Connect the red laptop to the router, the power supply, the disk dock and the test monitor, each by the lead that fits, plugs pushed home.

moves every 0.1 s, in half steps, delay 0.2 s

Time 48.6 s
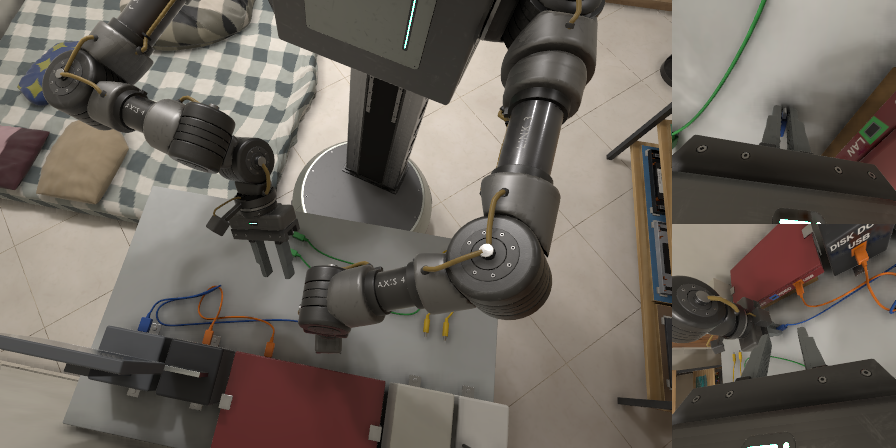C570 R471683292519570431411542518038e397638358 L494717273499600498496498400009e545611278

L482422498464554507500
R497500501500498500500 L475456500460562513500
L468478502461568517500
L465484504462568521500
L462484507464570526500e574532479
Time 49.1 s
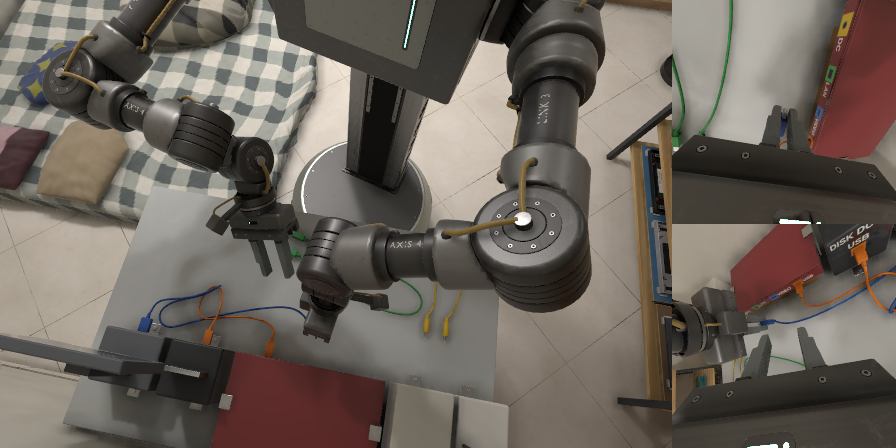C570 R471683293520570431411542517038e397638358 L490700272487595473459470414009e547597279

L461482511469570532500e598550475
L463482511473570538500e621556478
R503500499 L464482514477570539500
L464480516482570543500
L463478518485570546500
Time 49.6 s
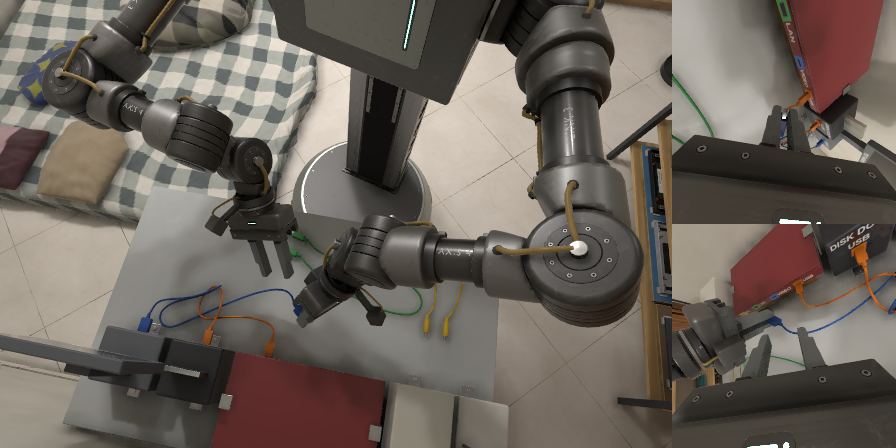C570 R471683292520570431411542517038e397638358 L481696274447579469433438459009e569607274

L465476518491568548500
L468476521496568547500e542554507
R498500499 L473478519498558539500
L482484515501544530500
L491492510501526517500
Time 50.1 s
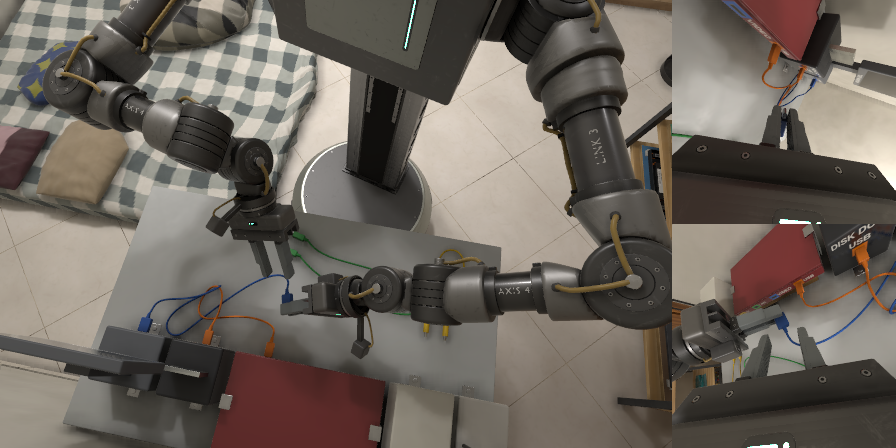C570 R471683292520570431411542517038e397638358 L472691279414551503449414501009e584620275

hold
hold
hold
hold
R504512489497498501500
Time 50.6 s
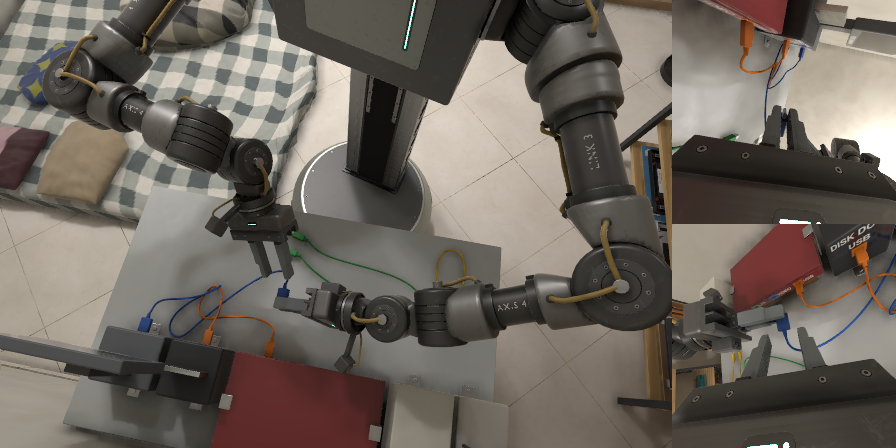C570 R471683292520570431411542517038e397638358 L471690281411542517459409509009e584623275

R507522477
R510532470497500501500
R508530467
R508524475498500499500
R505516483
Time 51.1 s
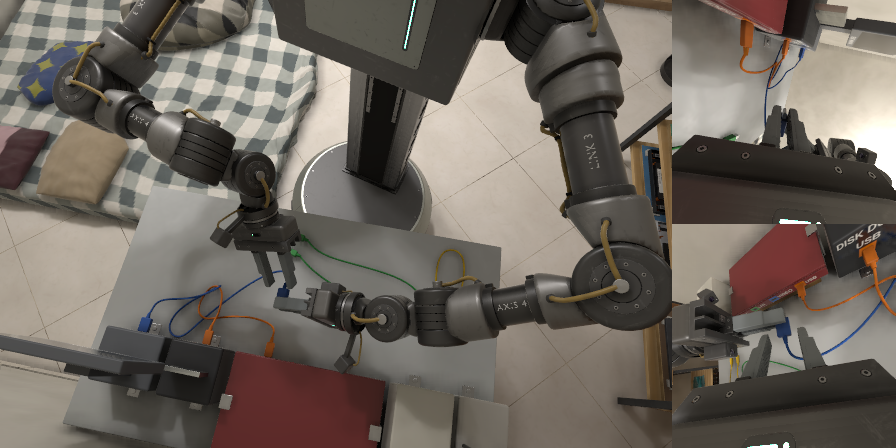C570 R473688287520569430410542516038e399643359 L470690281411542517459409508009e584623275

hold
hold
hold
R500500500500500500462
hold
hold
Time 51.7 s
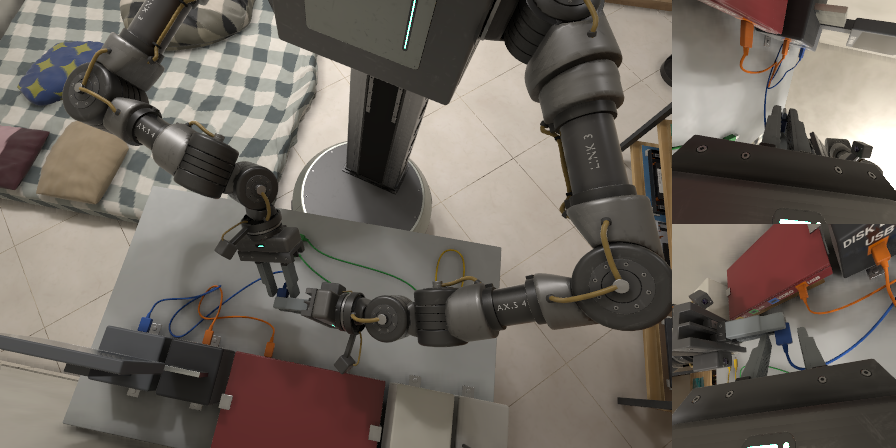C570 R473691285520568430411542515038e400645359 L470690281411542517459409508009e584623275

hold
hold
R500498500
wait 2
L500500500500500500517
hold
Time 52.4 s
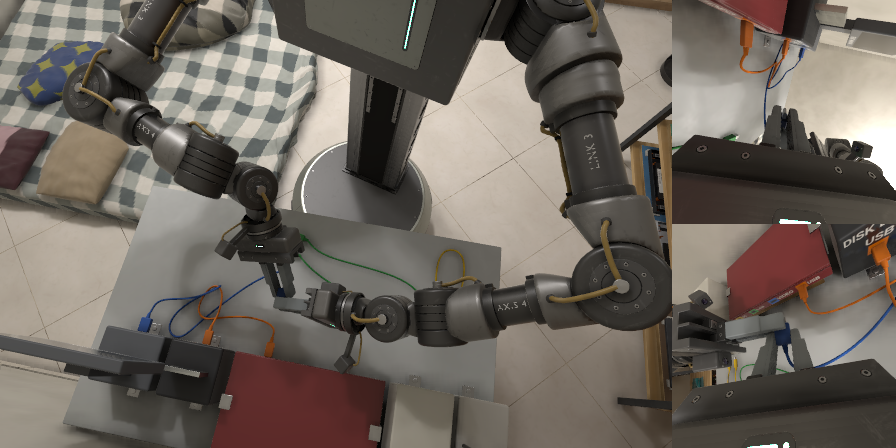C570 R473691285520569430411542515020e400645359 L470690281411542517459409508009e584623275

hold
hold
L511496499
L528486496
L557480491498496493500
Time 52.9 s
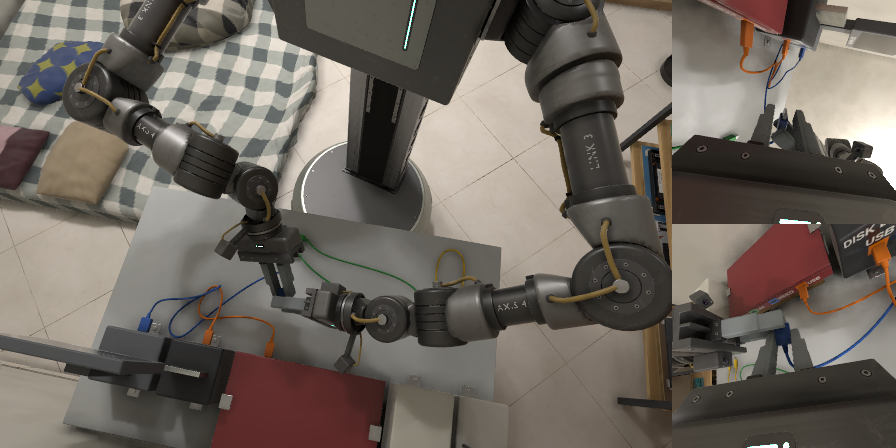C570 R473690285520569430411542515020e400645359 L471690281411542517459409508026e584623275

L585478489493492481500e580454511
R508508496500500506500 L599484492488488467500e575442514
R519524485503500518500 L595498497481486454500
R534544471507502532500 L589506499477484447500
R547560458509502545500 L589512497474484443500e505430504
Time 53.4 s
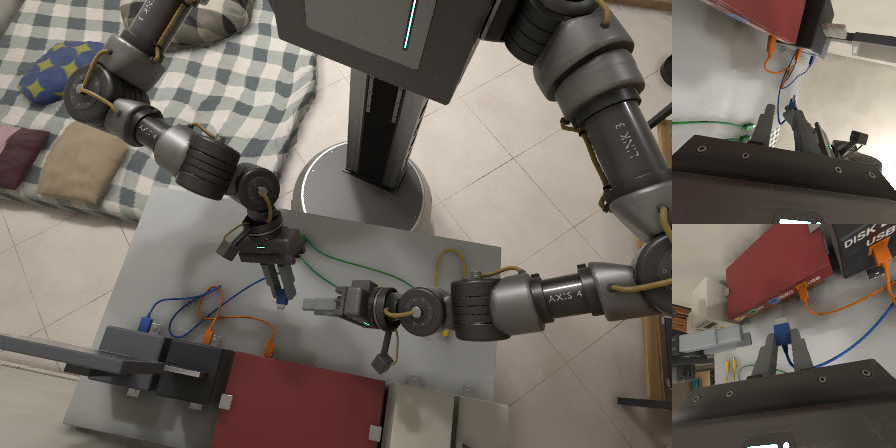C570 R475692283517570430409538515020e403645357 L490686279420559507442420511026e599612278

R550566449509502549500 L592512496472486443500e491444501
R546566441510502547500 L594510496470488442500e473448498
R530556438508502534500e618486454 L595506499468488442500e445440495
R509540440503502518500 L591502498468490442500e425448491
R492522451500500506500 L593506498468492443500e415460490
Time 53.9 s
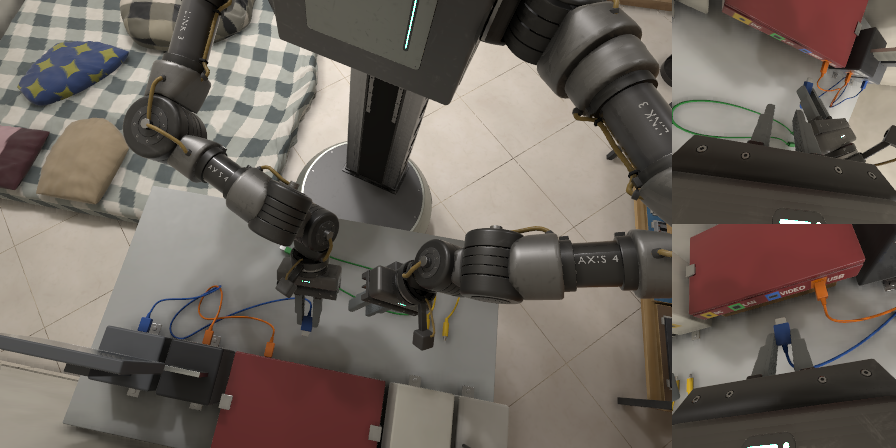C570 R485708271490577436402503518020e434643341 L513689278455587481411458517026e596597278

R491510468 L599518498469494446500e413486489
R495504482 L603536499474496456500e439512489
L599558500484498472500e484544491
L585566502492500487500e523554495
L568564505e549562499
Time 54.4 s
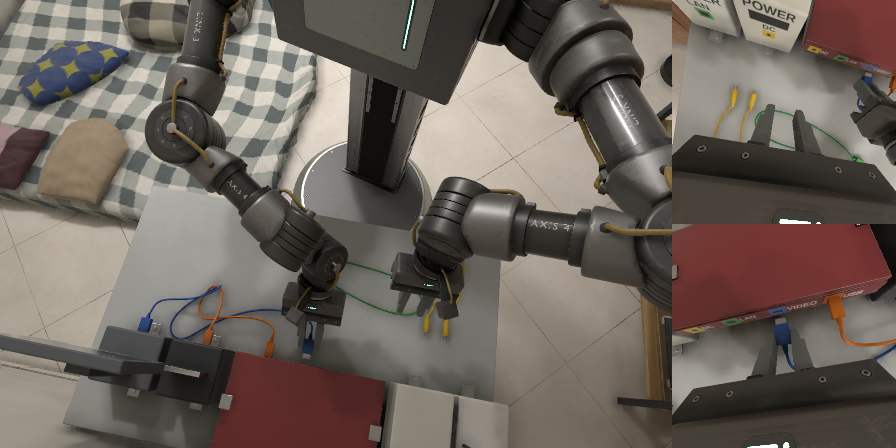C570 R484711263488576436402500518020e438642339 L536695278490591460402497518026e583596276

L545544504499500497500e549554503
L522524503
hold
hold
L497498501
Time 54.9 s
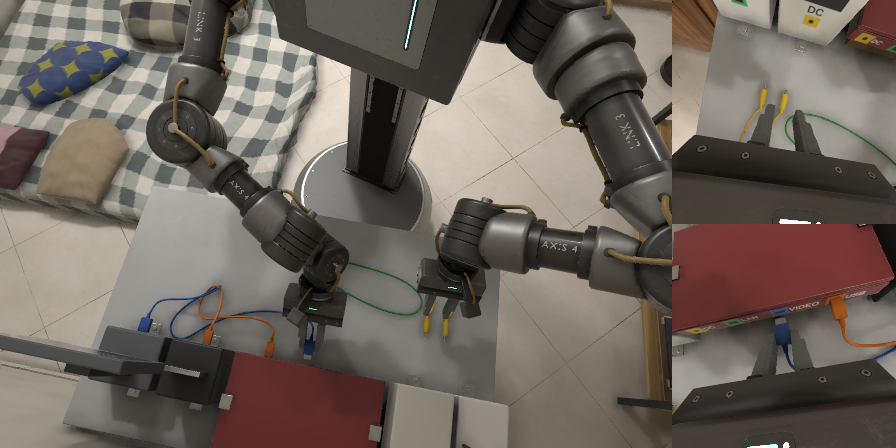C570 R484711263488576436402500518020e438641339 L546704278493591459402500518026e592607276

hold
R500498500
R499498496
R497498491
R498500487
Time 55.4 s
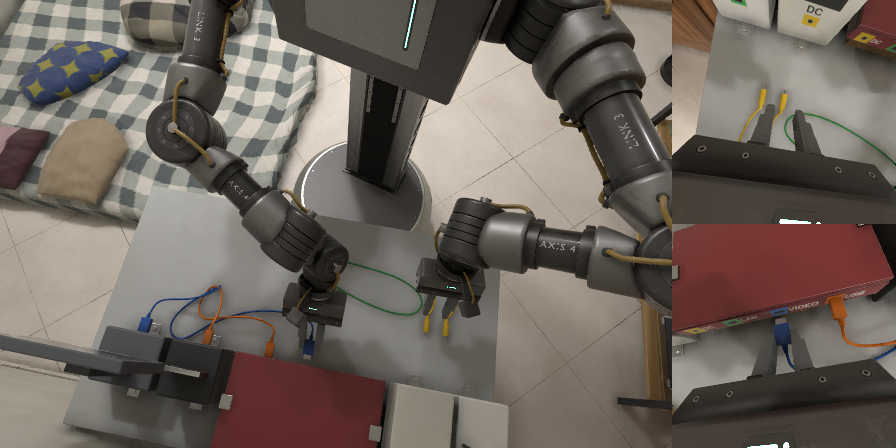C570 R484711263488576436402500518020e438641339 L546704278493591459402500518026e591607276

R497500489
R499500489
R497500489
R496500486
R495500482
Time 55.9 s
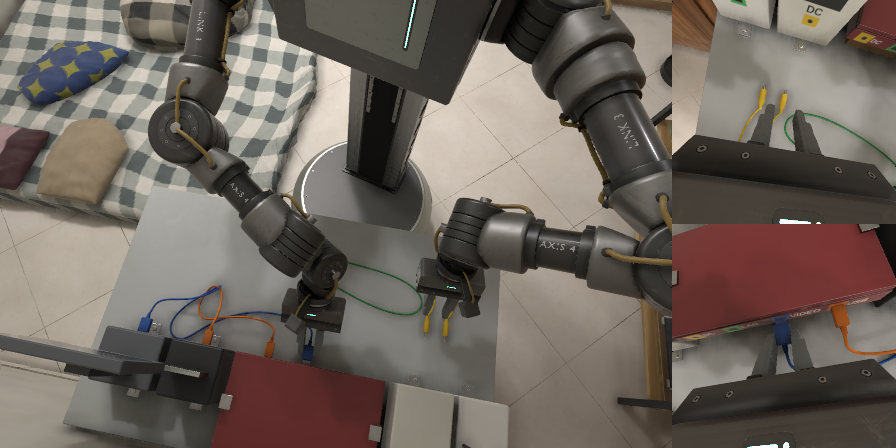C570 R484711260488577437402500518020e440641338 L546704279493591459402500518026e591607276

R493500475496502501500
R493500468
R493500470
R495500477
R497500491
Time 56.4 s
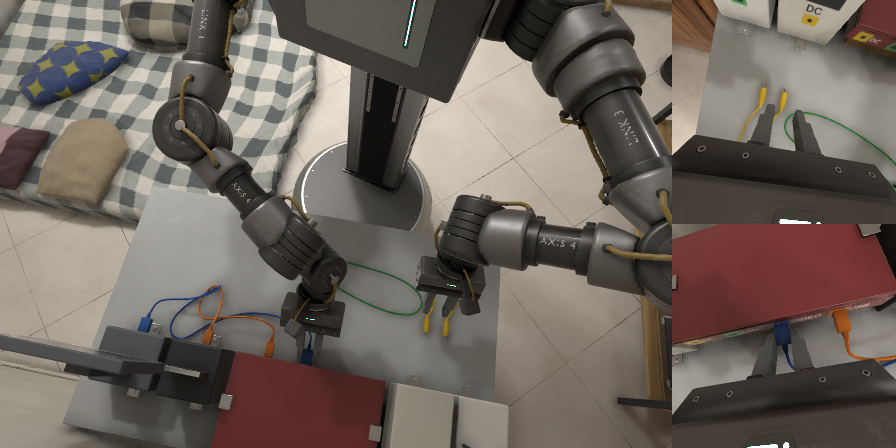C570 R483711259488577437402499518020e441640338 L546704279493591458402500518026e591607276

R499500502498500499500
hold
R501498503
hold
hold
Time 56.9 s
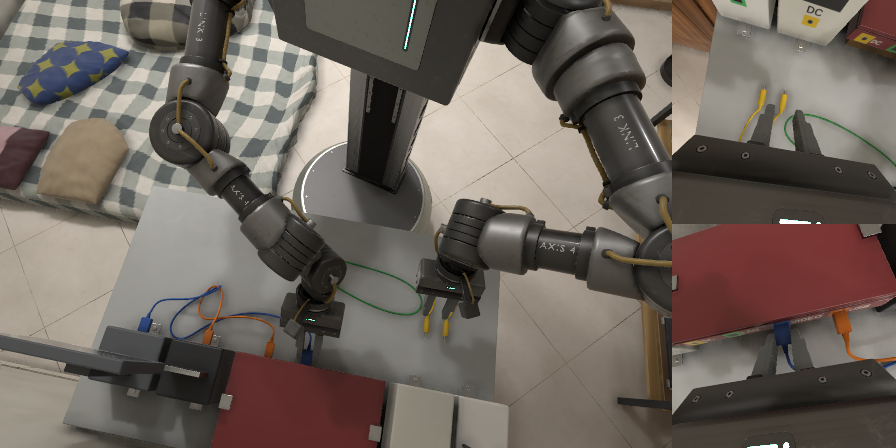C570 R483711259488576436402500518020e440640338 L546704278493591459402500518026e591607276

hold
R501498503500500500515 L501510498
L499520497
L499528497
R499496504 L499530497500502500500e514538502
R501476511 L499532496e526548504
